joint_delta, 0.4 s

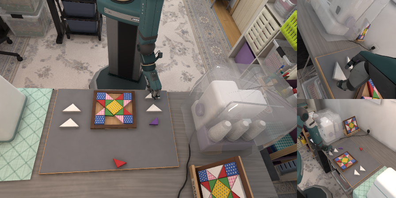R joints -37 46 130 -33 -4, 406 277 45, 3 -3 -100, 76 65 0, 27, tips 15 17 124, 15 76 125, 7 44 74. Torso joints 642. Base. Camera 937 280 782, -56 -1 -83, -23 96 14

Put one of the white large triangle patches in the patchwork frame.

R499532486482497489t500507500i500493500m500500500 B500500500
